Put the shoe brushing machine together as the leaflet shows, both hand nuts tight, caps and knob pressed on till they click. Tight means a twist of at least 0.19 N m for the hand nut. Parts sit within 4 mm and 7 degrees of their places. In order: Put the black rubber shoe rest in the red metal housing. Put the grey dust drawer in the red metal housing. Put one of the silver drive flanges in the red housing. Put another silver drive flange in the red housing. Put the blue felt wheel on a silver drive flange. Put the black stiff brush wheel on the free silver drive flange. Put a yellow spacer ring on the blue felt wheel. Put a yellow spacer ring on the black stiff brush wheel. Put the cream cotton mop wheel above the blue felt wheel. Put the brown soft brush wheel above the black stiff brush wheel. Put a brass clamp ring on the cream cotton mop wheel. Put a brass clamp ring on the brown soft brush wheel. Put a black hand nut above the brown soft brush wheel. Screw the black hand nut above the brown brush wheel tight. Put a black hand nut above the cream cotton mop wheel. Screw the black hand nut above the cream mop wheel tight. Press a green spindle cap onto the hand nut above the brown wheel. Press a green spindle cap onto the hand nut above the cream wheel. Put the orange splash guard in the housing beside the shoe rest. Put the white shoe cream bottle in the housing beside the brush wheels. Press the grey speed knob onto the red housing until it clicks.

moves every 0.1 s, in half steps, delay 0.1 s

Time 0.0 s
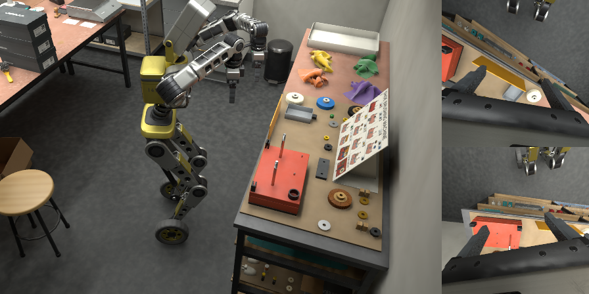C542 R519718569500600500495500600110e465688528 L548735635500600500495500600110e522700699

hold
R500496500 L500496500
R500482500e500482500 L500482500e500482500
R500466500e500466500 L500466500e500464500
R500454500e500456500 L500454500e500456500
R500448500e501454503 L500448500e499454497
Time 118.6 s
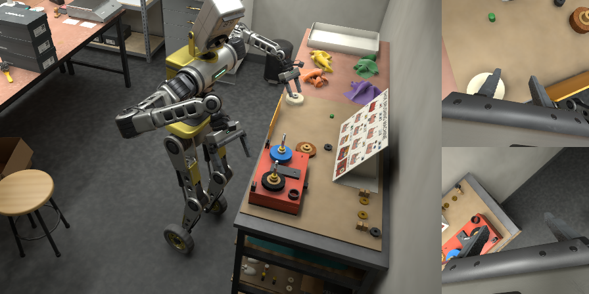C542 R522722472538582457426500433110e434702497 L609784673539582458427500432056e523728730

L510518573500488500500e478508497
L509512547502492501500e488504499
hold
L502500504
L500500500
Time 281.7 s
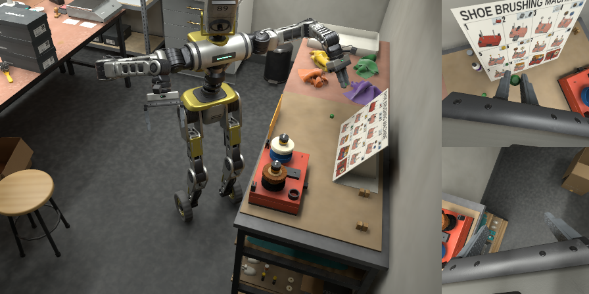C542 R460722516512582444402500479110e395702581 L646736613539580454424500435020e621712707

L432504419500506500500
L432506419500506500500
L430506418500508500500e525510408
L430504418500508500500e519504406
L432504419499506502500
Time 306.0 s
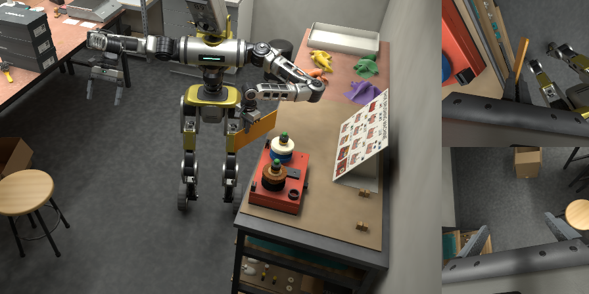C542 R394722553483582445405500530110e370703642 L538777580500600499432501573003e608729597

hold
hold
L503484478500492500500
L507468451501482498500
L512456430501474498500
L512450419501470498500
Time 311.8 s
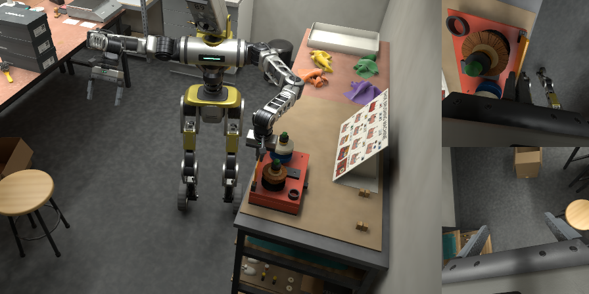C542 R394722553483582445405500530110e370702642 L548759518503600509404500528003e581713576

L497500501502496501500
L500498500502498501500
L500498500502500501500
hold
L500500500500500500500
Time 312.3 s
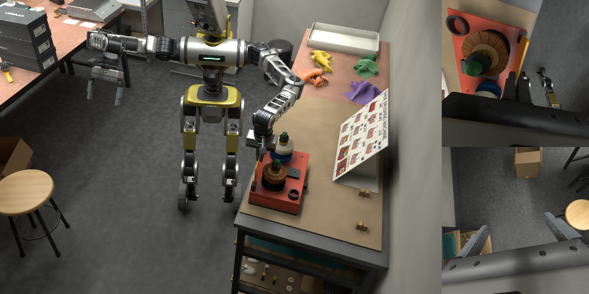C542 R394722553483582445405500530110e370702642 L548759518502600509404500528003e580713576

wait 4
L502500501
hold
hold
hold
L502504501497500501500
L502510504
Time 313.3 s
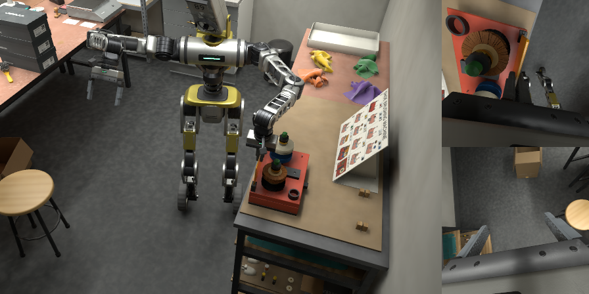C542 R394722553483582445405500530110e370702642 L548759518502600509404500528003e580713576

L502518504
L502524501494500501500
L501524498
L501520498
L501518498
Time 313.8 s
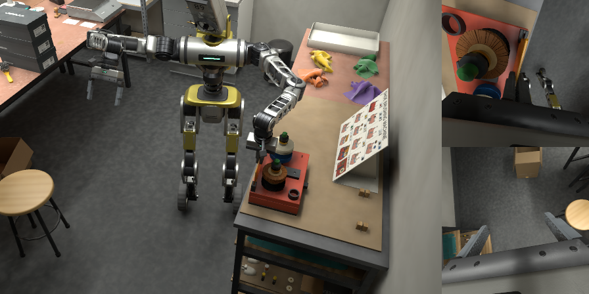C542 R394722553483582445405500530110e370702642 L548763518502600508404500528003e582715577

L501520498
L501522498
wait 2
L503512499
L503500499
L503490499
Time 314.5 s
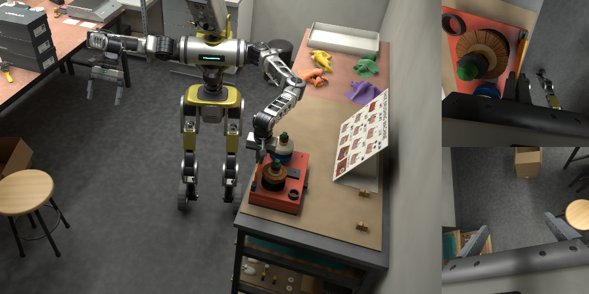C542 R394723553483582445405500530110e370702642 L548763518502600507404500528003e583715577

L500478500
L500466500
L500460500
L500460500
L500464500
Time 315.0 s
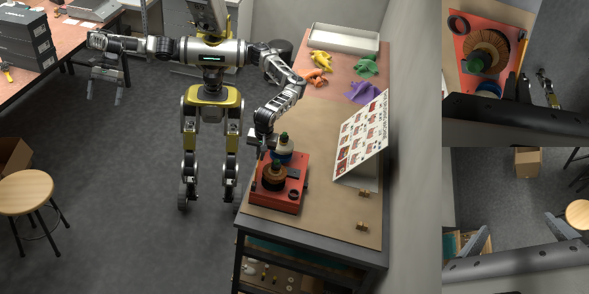C542 R394722553483582445405500530110e370702642 L549756518502600507404500528003e582712577

L500476500
hold
hold
hold
L498502499489502502500
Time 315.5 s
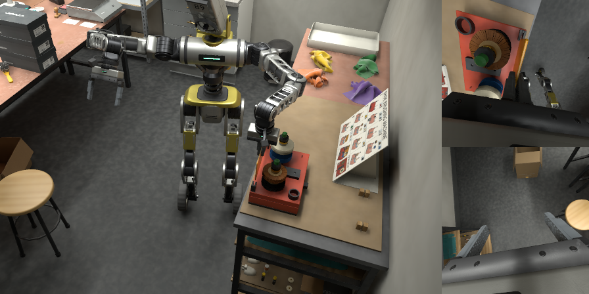C542 R394722553483582445405500530110e370702642 L549752518502600507404500528003e582710577

L498504499478502507500
L502506501
L503510502500500500500
L500512500507500497500
L500512500
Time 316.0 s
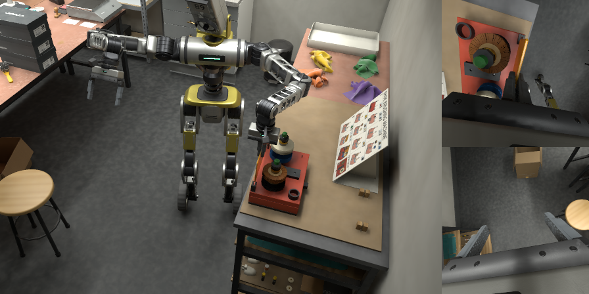C542 R394722553483582445405500530110e370702642 L549755518500600499404500529003e587712579

L503512499503500499500
L503512499
L500510500
L497510501
L494508501
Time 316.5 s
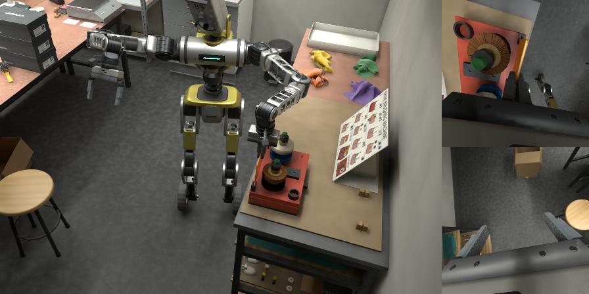C542 R394722553483582445405500530110e370702642 L549756518500600498404500528003e587713579

L493508503
L493508503
L492508504
L492508504
L493502503
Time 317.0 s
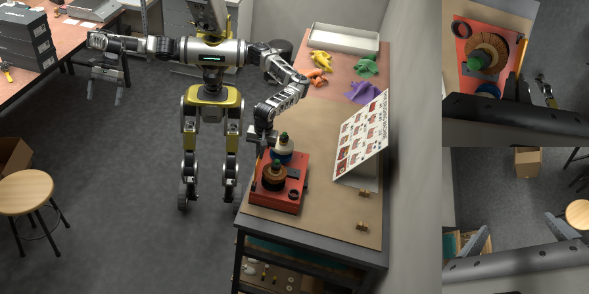C542 R394722553483582445405500530110e370702642 L548757518501600499404501528003e587713579

L491498503
L489498505
L488498504
hold
L497498501
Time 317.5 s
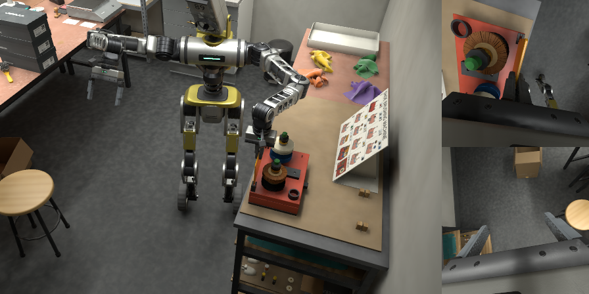C542 R394722553483582445405500530110e370702642 L547757519502600499404502527004e586713578

L506498499
L506498499
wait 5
L499498502
hold
hold
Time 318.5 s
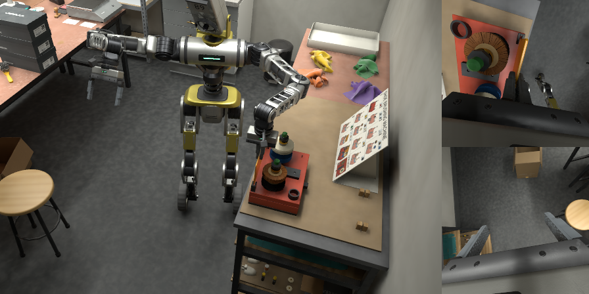C542 R394722553483582445405500530110e370702642 L548757518500600500404500528003e586713579

L499500497
L500502493502502501500
L500506493499502502500
L499508494496502502500
L500508500493502503500
L501504503493502503500
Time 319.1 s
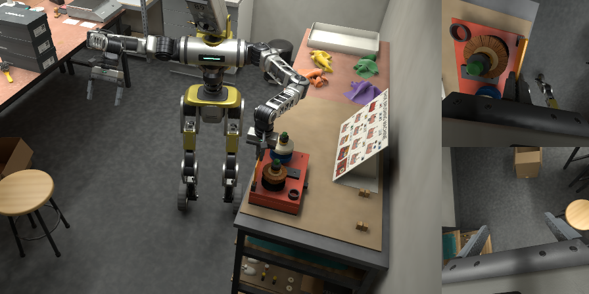C542 R394722553483582445405500530110e370702642 L548758517499600498405500530003e587714579

L501502503494500501500
L499504502496498502500
hold
L498502499499498502500
L497500498497496501500
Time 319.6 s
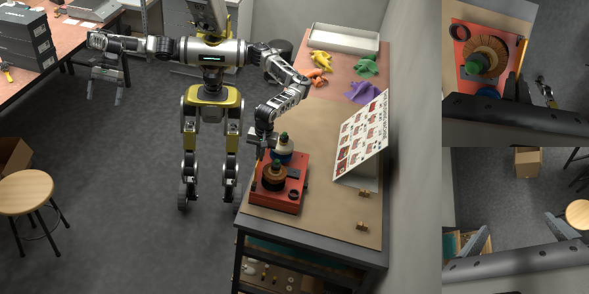C542 R394722553483582445405500530110e370702642 L548759518499600496404500529004e588714579

hold
L499498502
L499498502502496501500
L499500502502498501500
L500500500502500501500
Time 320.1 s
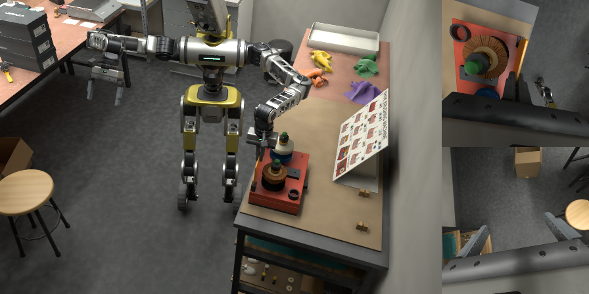C542 R394722553483582445405500530110e370702642 L548759517499600494404500528003e589714580

hold
L500498500
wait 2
L501502503497500501500
L499508504496500502500
L501516506496500502500
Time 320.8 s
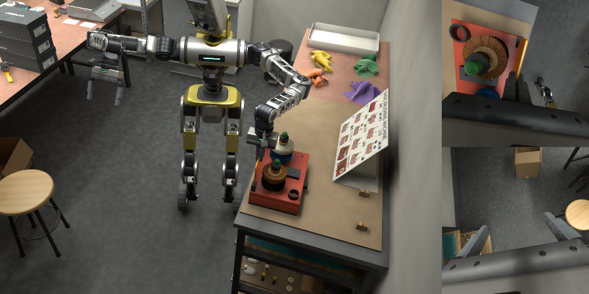C542 R394722553483582445405500530110e370702642 L548760518498600493404500528003e590715580

L501522503
L500522500
L500518500
L500514500
L499510502
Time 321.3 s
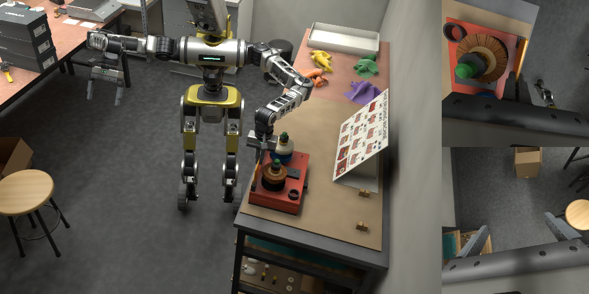C542 R394722553483582445405500530110e370702642 L548765518497600492404500528003e591718581

hold
hold
L500504500500500500514
L500504500500500500510
hold
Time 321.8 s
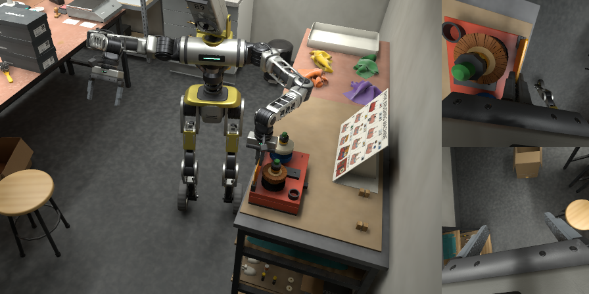C542 R394722553483582445405500530110e370702642 L548765518498600492404500529005e591718581

L500500500
L501484503
L501456503
L509438511497498501504
L525436527496496502500
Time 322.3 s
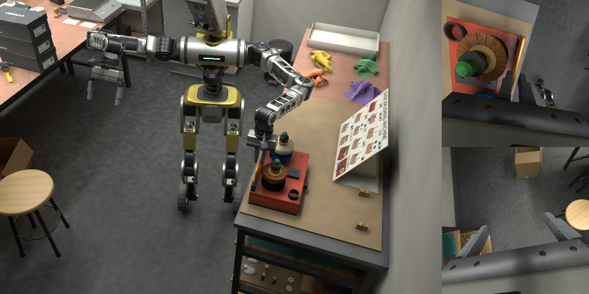C542 R394722553483582445405500530110e370702642 L548762518498600492404500528013e591716581

L546450546494494501508
L563466560492492502500
L573478570489490502508
L575480574489490502500
L575480574492490502508
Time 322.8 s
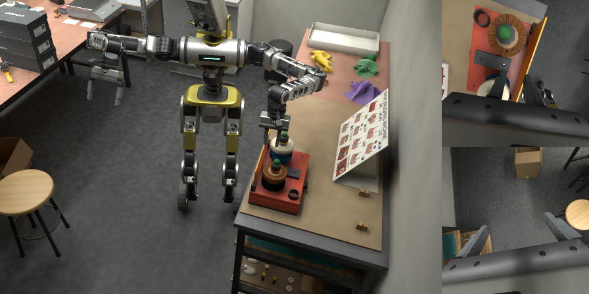C542 R394722553483582445405500530110e370702642 L563749534497598483402501521033e612713599

L575482574492490502500
L575482574491488503508
L575484574491488503500
L575486574492488502504
L576490572490488500500
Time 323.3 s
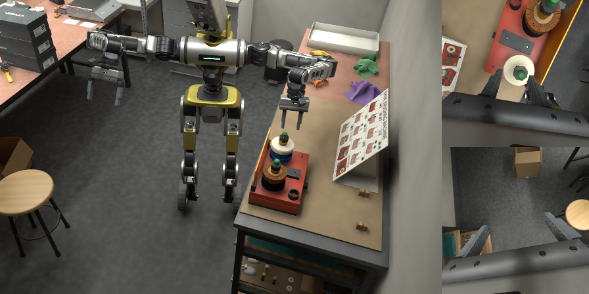C542 R394722553483582445405500530110e370702642 L584744554497596473401500511053e626713628

L577496575490490500500
L577500575490488500500
Re500500500 L578502573493488500500e492508624
L578506573493488500500e483512617
L578508573491488499500e473512617
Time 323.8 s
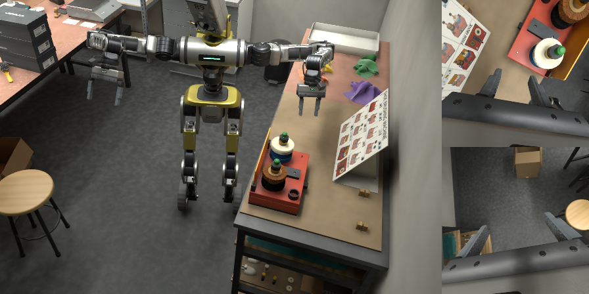C542 R394722553483582445405500530110e370702642 L603743572500593464400501501053e628713656

L578510573491488499500e462518608
L576514572493488500500
L579520569493488500500
L581526566493490500500
L581530566494492498500e456524560
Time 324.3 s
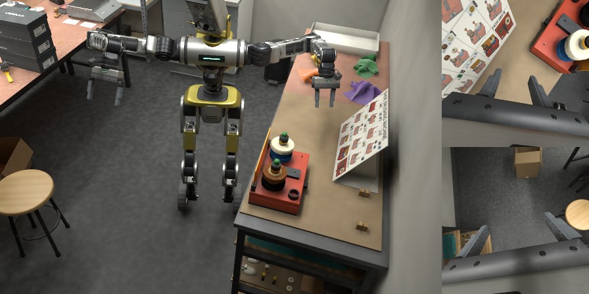C542 R394722553483582445405500530110e370702642 L627747594505590456401500488053e615719688

L582534564494492498500e462526544
L582538561494492498500e467526533
L580540560494492498500
L581540558494492498500
L580540560497492498500
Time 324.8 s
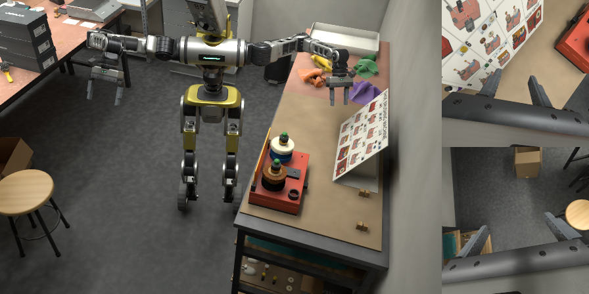C542 R394722553483582445405500530110e370702642 L647756609509587452402500482053e607725697

L580540560497492498500e488524506
L581540558494492498500
L583540560494492498500
L580538560495492497500
L578538559497492498500
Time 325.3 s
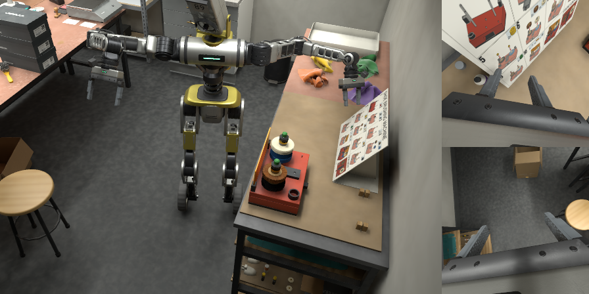C542 R394722553483582445405500530110e370702642 L672769627514584448403500475053e605731697

L571534552496492499500e516518477
L558528540497494498500e516516477
L536518525498496499500e513510482
L515506510e506502492
L503500502
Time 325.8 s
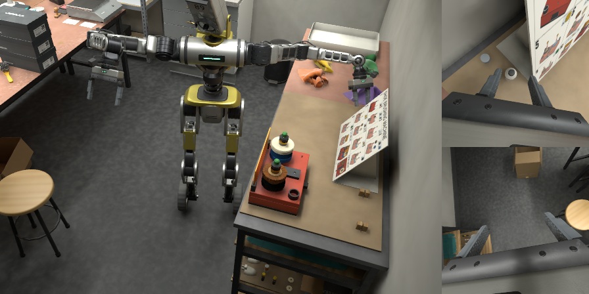C542 R394722553483582445405500530110e370702642 L687776638517582446405500470053e609734692

hold
hold
L505524493
L506548487499498497500
L509556484
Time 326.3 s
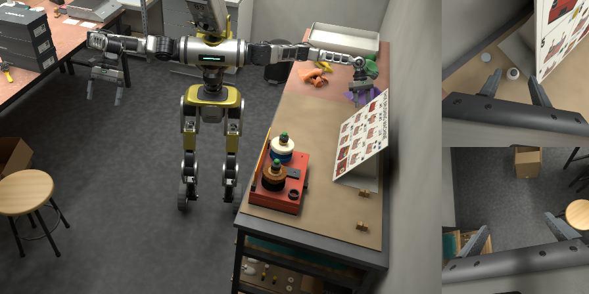C542 R394722553483582445405500530110e370702642 L687779637517582446405500469053e609735691

L506554487
L505546489
L503538492
L503532492
L502528494
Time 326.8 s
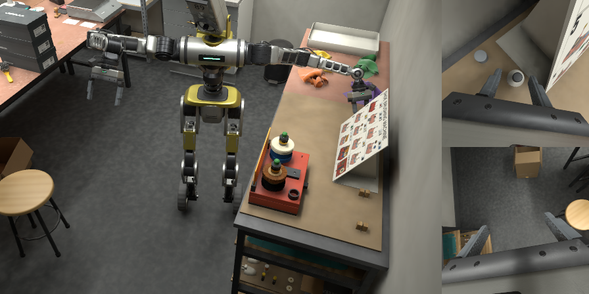C542 R394722553483582445405500530110e370702642 L689793634519582446405501469053e610741687

L501518498
L500506500
hold
L500500500
L500500500500500500460
L500500500500500500460
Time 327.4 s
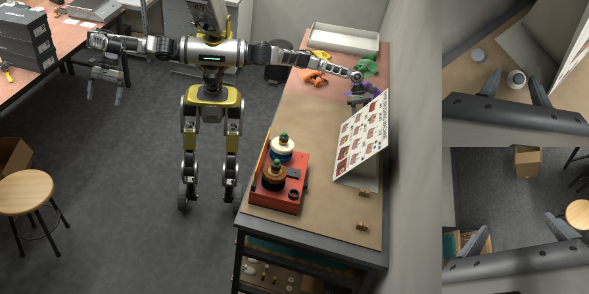C542 R394722553483582445405500530110e370702642 L689795634519582446405501469053e610742686

L500500500500500500460
L500500500500500500490
L500496500500500500490
L504474505500500500490e501494503
L505448513e500484510
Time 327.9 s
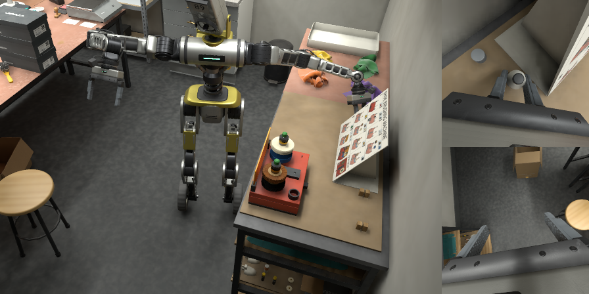C542 R394722553483582445405500530110e370702642 L689795634519582446405501469031e611741686

L501438530502504501500
L492438540502508501500
L468436519504512501500
L440430488504518501500
L426426473506520502500
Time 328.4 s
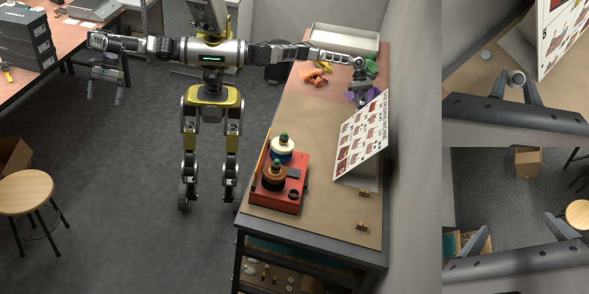C542 R394722553483582445405500530110e370702642 L683775638513584447403501478031e608733694

L424426472506518502500e481476528
L425428468506518502500
L426432463505520503500
L424442452503520502500
L426452439502518501500
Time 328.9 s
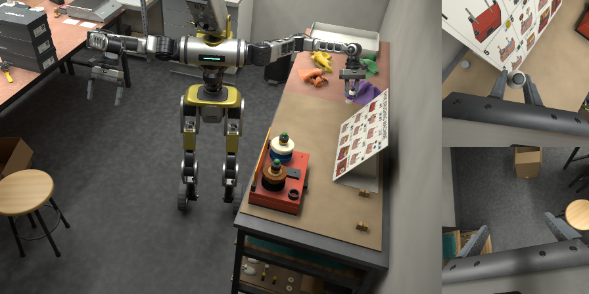C542 R394722553483582445405500530110e370702642 L664758630504586450400501493031e604726699

L430468425502514501500e512492489
L437482415501512503500
L443492410499510502500
L446498406497510501500
L447500405497510501500e534498461
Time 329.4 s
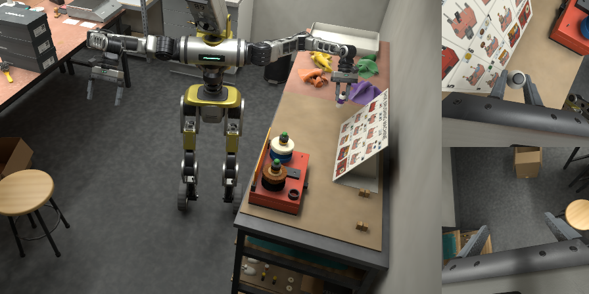C542 R394722553483582445405500530110e370702642 L646752609498587451400501505031e609723695

L448502406497508501500e536498455
L448500406497508501500e537494450
L446500406497510501500e537492443
L446502406497510501500e536490437
L447500408497508501500e534484429
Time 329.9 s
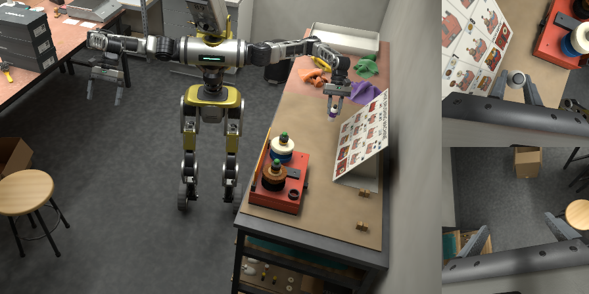C542 R394722553483582445405500530110e370702642 L630752580492586449401500515031e621720678

L447502408497508501500e532484422
L448500406497508501500e528488414
L448500406497510501500e523490411
L448500406497510501500
L449506409497510501500
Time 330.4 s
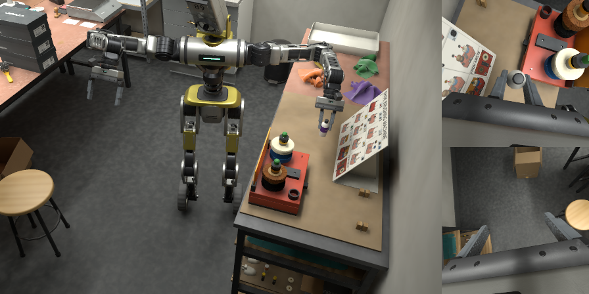C542 R394722553483582445405500530110e370702642 L616753554487585449403500524031e628716654

L449506409497512501500
L448508406496514499500
L449510404496516499500
L451510405497516501500
L453510407497516501500
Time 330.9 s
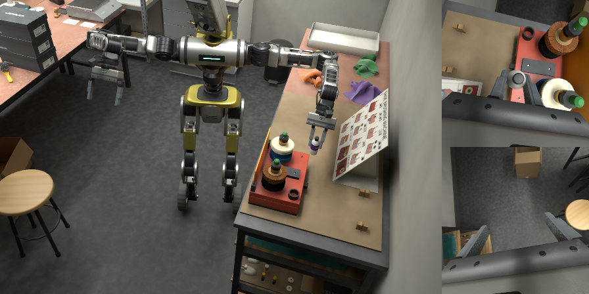C542 R394722553483582445405500530110e370702642 L603755531481584449406500535031e627714633

L453510407497518501500e467494407
L452514408496518502500e459494408
L457524414497516501500
L467534431496514499500
L486544468
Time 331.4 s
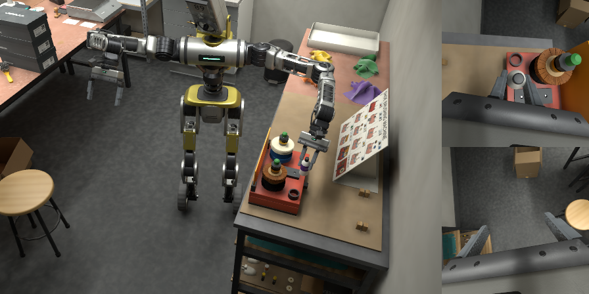C542 R394723553483582445405500530110e370703642 L590760507472583451413500550031e617714607

L504548501
L510530510
hold
hold
hold
L502500501
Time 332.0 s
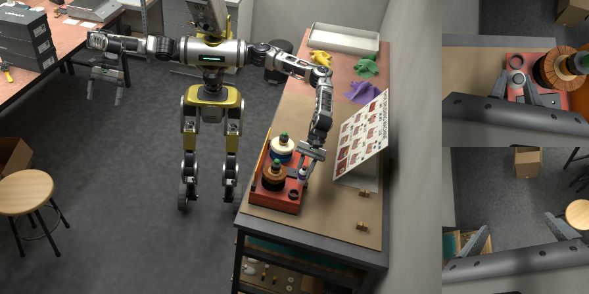C542 R394722553483582445405500530110e370702642 L589768505471582451414501551031e615717604

hold
hold
L502500501
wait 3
L489500485
L479500471502502501500
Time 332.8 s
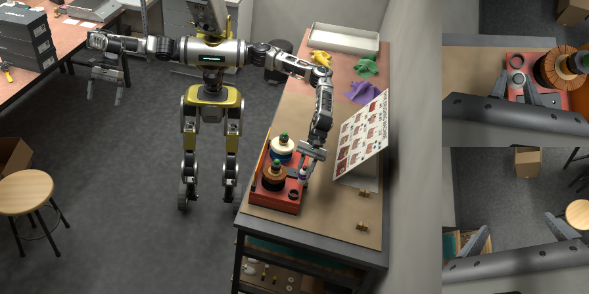C542 R394722553483582445405500530110e370702642 L590768505471582451414501551031e615717603

L473500462
L473500462
L473500465
L479500471
L488504482
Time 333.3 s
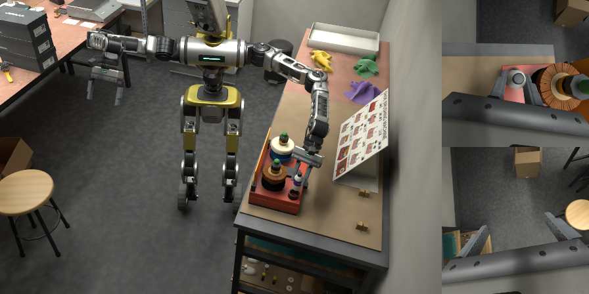C542 R394722553483582445405500530110e370702642 L583768495470582452415500552031e607718593

L496510495
L500512500
L500512500
L498512499
L498512499
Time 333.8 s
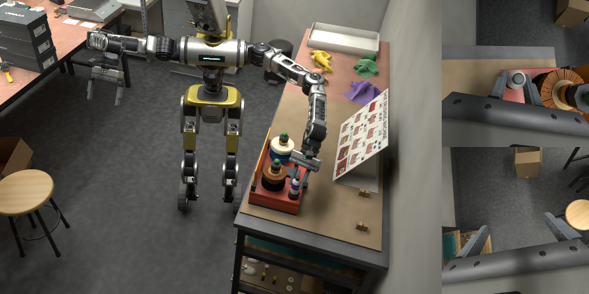C542 R394722553483582445405500530110e370702642 L582771494470582452415500552031e606719592

hold
hold
hold
hold
L502508501
L502516501
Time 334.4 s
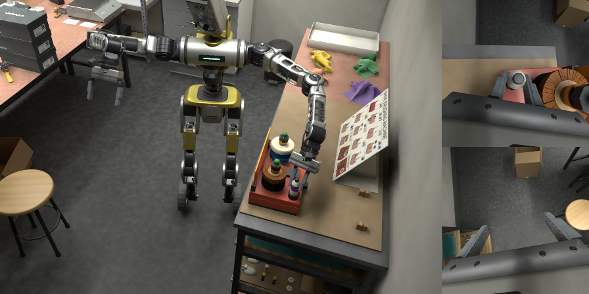C542 R394722553483582445405500530110e370702642 L582773494470582451415500552031e605720592

L500520500499500502500
L500518500
L500510500
hold
L500500500
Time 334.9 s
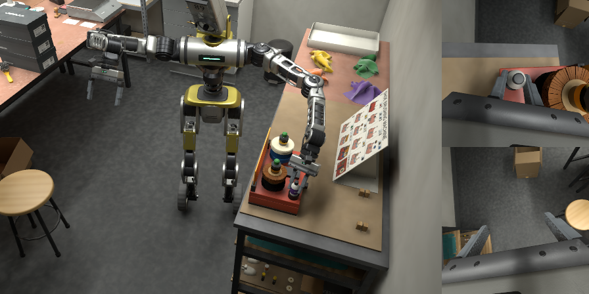C542 R394722553483582445405500530110e370702642 L582777494470582451415500552031e605722592

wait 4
L498500499
hold
hold
hold
L500500500500500500516
hold
hold
hold
L503486507
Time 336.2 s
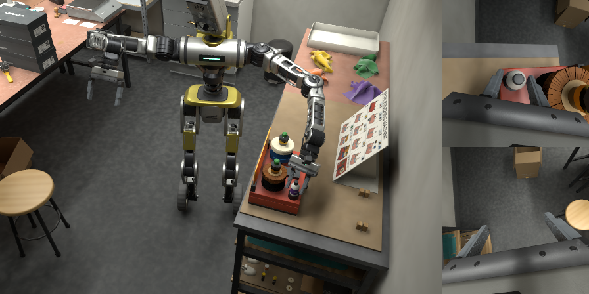C542 R394722553483582445405500530110e370702642 L581777494470582451415500552047e605722592

L510464517
L518442522
L522428520500500500503
L529428525500498500505
L543436537503492499500
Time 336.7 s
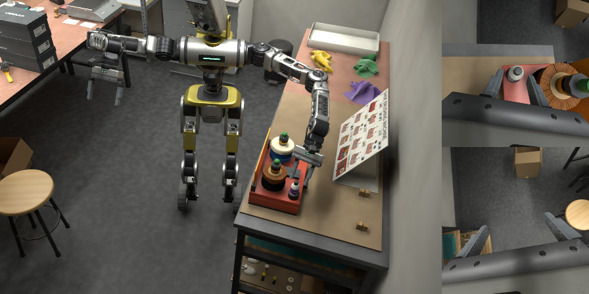C542 R394722553483582445405500530110e370702642 L585763498470582451414500552052e611716598

L552454555503484499500
L555476575503478499500
L557492590503476499500
L556496595503474499500
L556496595503474499500
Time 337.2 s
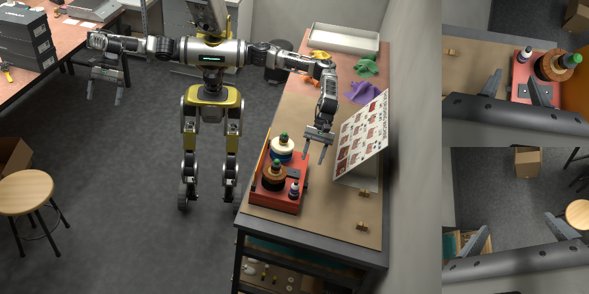C542 R394722553483582445405500530110e370702642 L600755517480583448407500536052e624713620

L557496593503476499500
L557496593503476499500
L556496595503476499500
L554494594502478501500
Re499500502 L556494592502480501500e497516593
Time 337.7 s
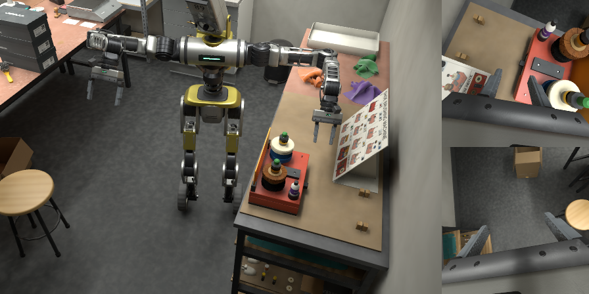C542 R394722553483582445405500530110e370702642 L616753543493584446401500513052e628715647

L557492593502482501500
L554492594500484500500
L554490594501486498500
L556488592500486500500e473520581
L556490592500486500500
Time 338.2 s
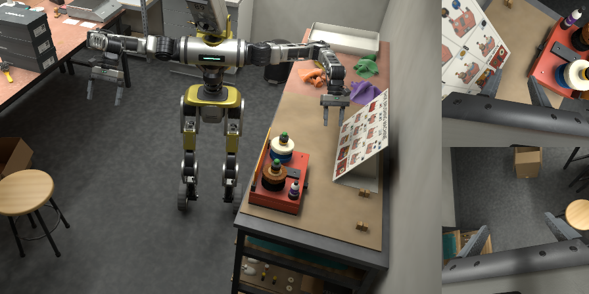C542 R394722553483582445405500530110e370702642 L631750569502584445400500496052e623720672

L556490592500488500500
L557490593500488500500
L557488593500486500500e462516562
L556488592500486500500e464516553
L556488592498486499500e465516544
